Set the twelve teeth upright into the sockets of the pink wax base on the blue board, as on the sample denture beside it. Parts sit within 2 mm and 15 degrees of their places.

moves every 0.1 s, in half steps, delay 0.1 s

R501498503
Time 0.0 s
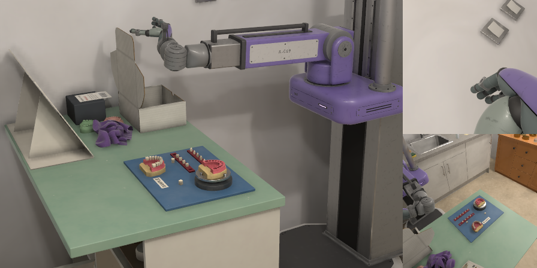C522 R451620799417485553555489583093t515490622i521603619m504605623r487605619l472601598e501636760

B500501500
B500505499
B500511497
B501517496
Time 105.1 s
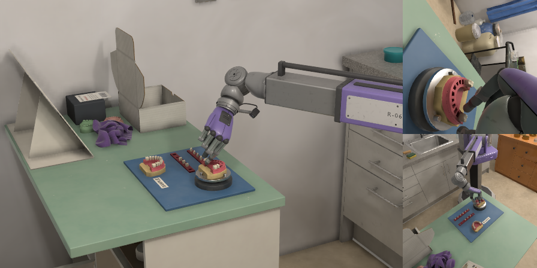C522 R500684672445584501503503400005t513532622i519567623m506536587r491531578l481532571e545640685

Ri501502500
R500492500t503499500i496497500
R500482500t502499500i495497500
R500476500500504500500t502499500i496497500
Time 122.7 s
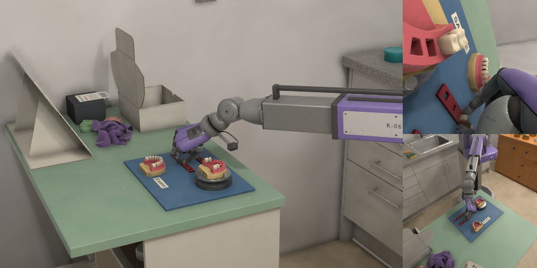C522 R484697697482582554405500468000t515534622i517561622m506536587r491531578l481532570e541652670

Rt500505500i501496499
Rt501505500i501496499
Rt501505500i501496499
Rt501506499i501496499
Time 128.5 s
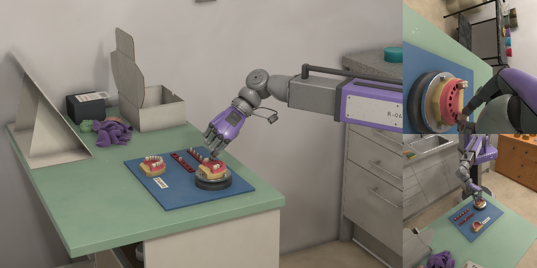C522 R504683672448583522463502407000t515540623i519559621m506537587r491531578l481532570e559639675

R502504501
R500504500
hold
hold
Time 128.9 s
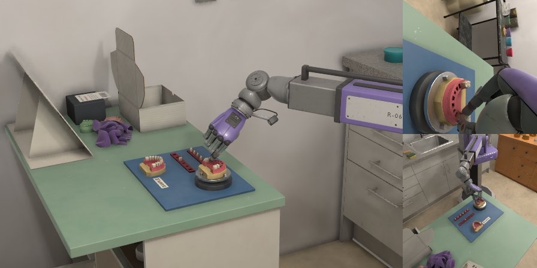C522 R504684672448583522464502407000t515540623i519559621m506537587r491531578l481532570e559640675

hold
hold
R502500501
hold
hold
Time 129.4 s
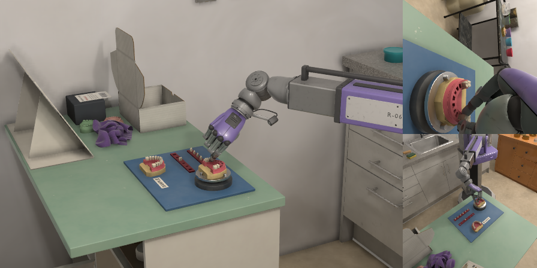C522 R504684673448583522464502407000t515540623i519559621m506537587r491531578l481532570e559640675

R501500498
hold
hold
hold
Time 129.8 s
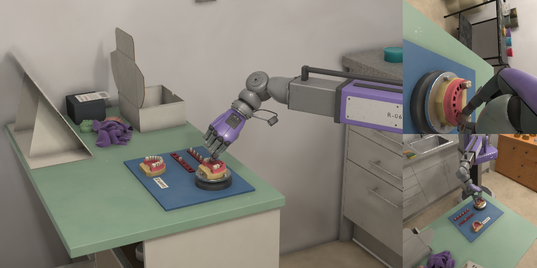C522 R504684672448583522464502407000t515540623i519559621m506537587r491531578l481532570e559640675

Rt499497500i499502500
Rt500498499
Rt501498499
Rt500497500i500502500
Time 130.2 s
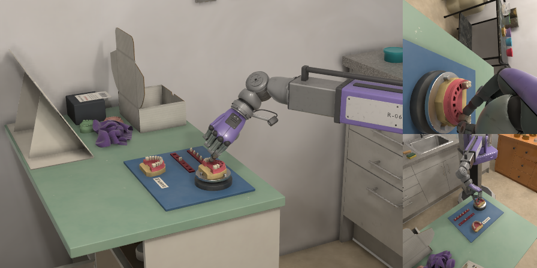C522 R504684672448583522464502407000t515538622i518561621m506537587r491531578l481532570e559640675

Rt499495500i501503500
Rt498495500i501504501
Rt498496500i501501501
Ri501498500
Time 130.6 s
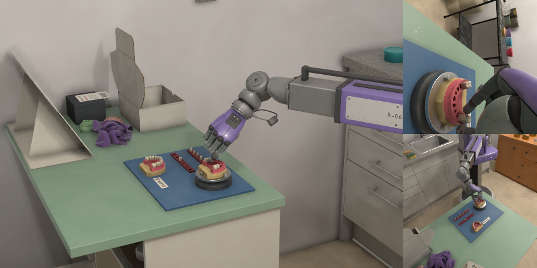C522 R504684672448583522464502407003t514532622i519565622m506536587r491531578l481532570e559640675

Ri501500500
hold
Ri501501500
hold
Ri501499500
R502492501t502499500i495506501
R502482501
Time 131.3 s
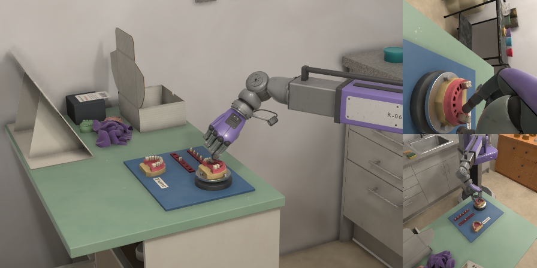C522 R504684672448583522464502407004t513531622i520564622m506536587r491531578l481532570e559640675

R501474503500504500500i495503500
R499476504500510500500i499497500
R497482509500518500500t500503499i500497500l501500500
R497490514500524500500t501507497i501494499m500499497r500499497l501500498
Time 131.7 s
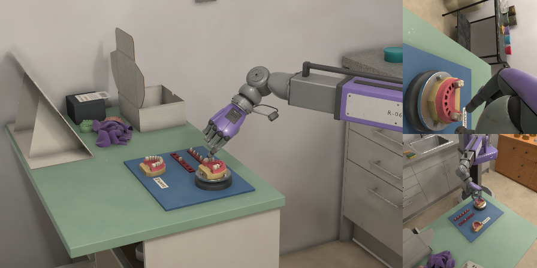C522 R504680673449583524459502409006t515531622i515567623m506536587r491531578l481532570e560636674

R497494520499530502500t500499500i500499500m500500499r501500500l501500501
R496498524499534502500t500499500m500500501l501500501
R495500528501538503500t500502500i500497500m500500499r500500499l501500500
R494502530502538501500t501508498i501492499m500498496r500499496l501499496
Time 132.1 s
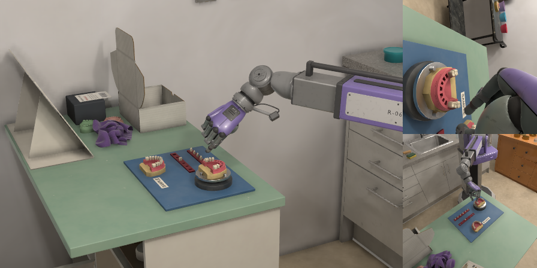C522 R503679678456583534440501420004t515532621i516565623m506536586r492531578l482532570e561636671

R493504532502540501500t500498501i499500500m500500501r499500500l500501501
R493508532499540502500i499503500l500501502
R494510530501538503500
R494514530502538501500m500501501
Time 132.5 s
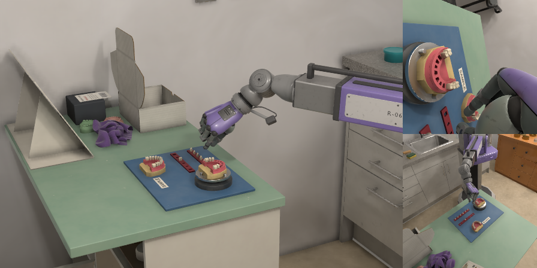C522 R502681685466583545420500440002t515533622i516564622m506536587r491531578l482532570e561638668

R493518525502536501500i500499500
R495524521501532503500t500499500i500498500
R496530518501528503500
R498536512500522500500i500501500
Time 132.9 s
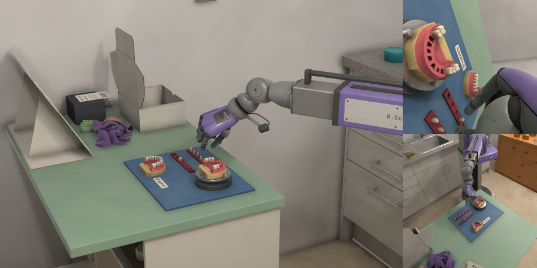C522 R501685690477582553408500461004t515531622i516563622m506536587r491532578l482532570e559643666

R498536506500514500500
R501532503
R502522501
hold
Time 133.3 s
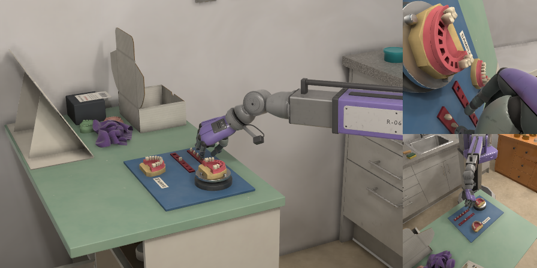C522 R501692692482582554405500469005t515531622i516564622m506537587r491532578l482532570e558648665

hold
hold
R502506501
R500514500
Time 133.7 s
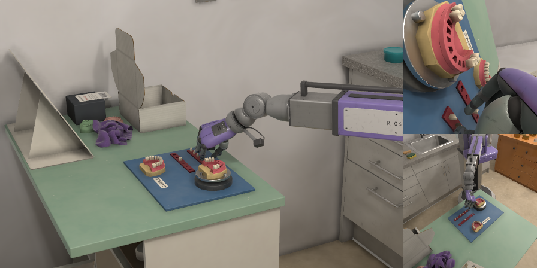C522 R501693692482582554405500469005t515531622i516564622m506537587r491532578l482532570e558648665

R500518500
R501516498
R503512499
R502508501
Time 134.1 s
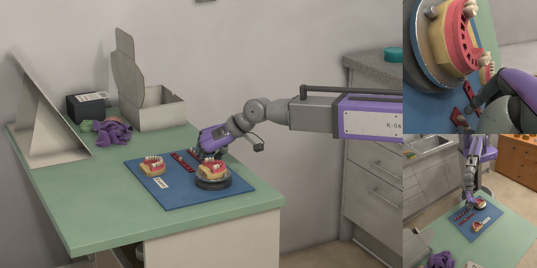C522 R501697692482582554405500469005t515531622i516564622m506537587r491532578l482532570e558651665

hold
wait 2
Rt500505500i501496499
hold
Rt500505500i501496499
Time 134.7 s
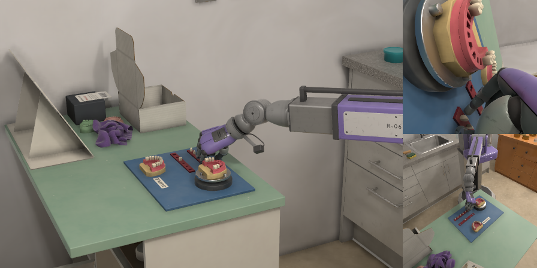C522 R501697692482582554405500469002t515533622i516562622m506537587r491532578l482532570e558652665

Rt501506499i502496499
Rt501506499i501496499
Rt501506499i501496499
Rt501506499i501496499
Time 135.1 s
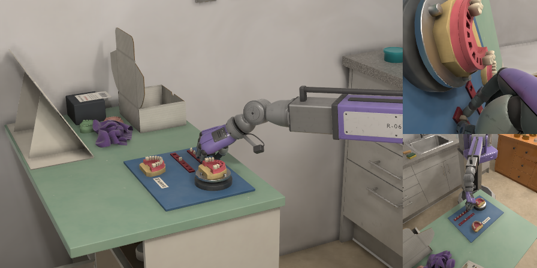C522 R501697692482582554405500469000t516538622i518559621m506537587r491532578l482532570e558652665

Rt501507498i501496499
Rt501508498
R501500498
Rt500508498
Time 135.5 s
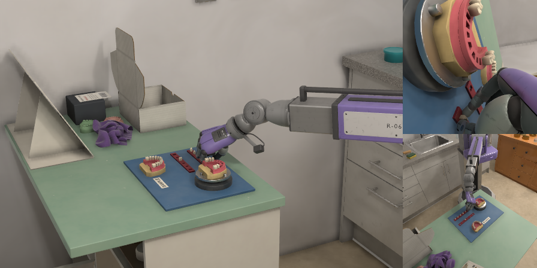C522 R501697692482582554405500469000t516540622i518558621m506537587r491532578l482532570e558652665

hold
hold
R500498500
hold
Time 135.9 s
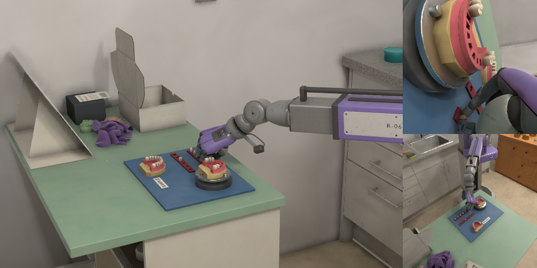C522 R501697692482582554405500469000t515540622i518558621m506537587r491532578l482532570e558652664

R500496500
hold
R500494500
hold
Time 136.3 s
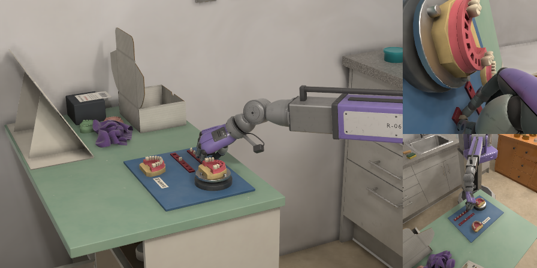C522 R501697692482582554405500469000t515540622i518559621m506537587r491532578l482532570e558652665

R503494499
hold
R500494500
R500494500
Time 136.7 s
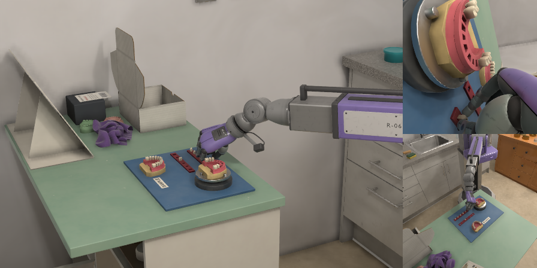C522 R501696692482582554405500469000t515540622i518559621m506537587r491532578l482532570e558651664

R502492501
R502490501
R500486500
R500486500
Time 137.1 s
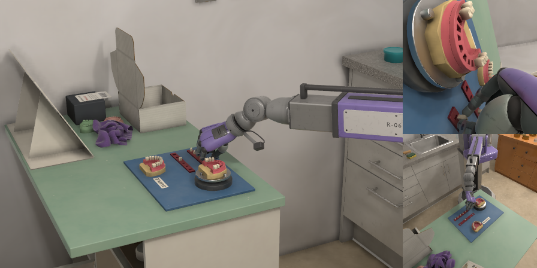C522 R501695692482582554405500469000t515540622i518559621m506537587r491532578l482532570e558650665

hold
R503496499
hold
hold
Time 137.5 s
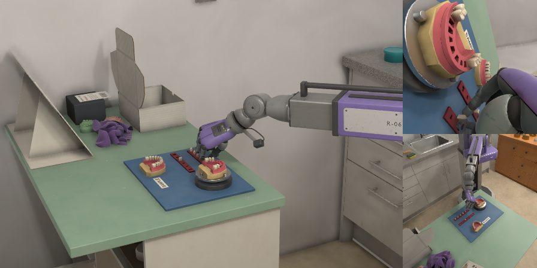C522 R501693692482582554405500469000t515540622i518559621m506537587r491532578l482532570e558649664

hold
R500488500
R500476500500498500500
R503464497500494500500
R505458493501488498500
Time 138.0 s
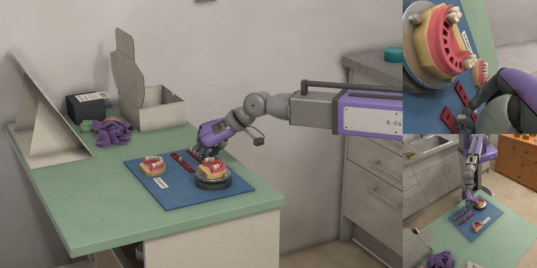C522 R501690691481582554405500468000t515540622i518559621m506537587r491532578l482532570e558645665

R506460487501482498500
R506466483498476499500
R508474477498470499500
R509478474498466499500
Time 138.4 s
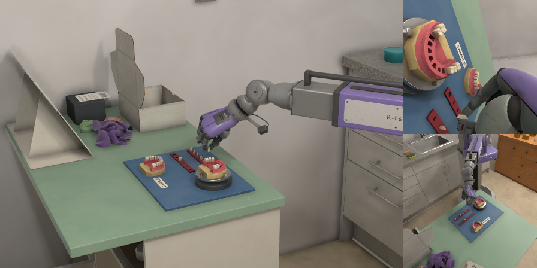C522 R502683688475582551411501455000t515540622i518559621m506537587r491532578l482532570e560639667

R512482470499466497500
R513486469499464497500
R512490466499464497500
R512492466499464497500
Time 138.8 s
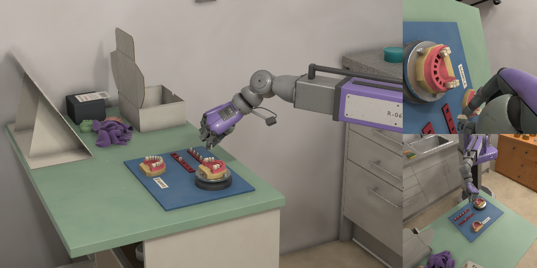C522 R503680683465583544423502436000t515540622i518559621m506537587r491532578l482532570e562637668

R510494470499466497500
R510496472499466497500
R509500475499468497500
R508502482498474499500
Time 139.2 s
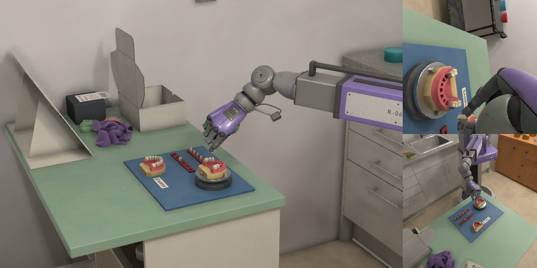C522 R505679676457583534441503419000t515540622i518559621m506537587r491532578l482532570e562635670

R506504487500478500500
R504506489500482500500
R502512494
R501518498
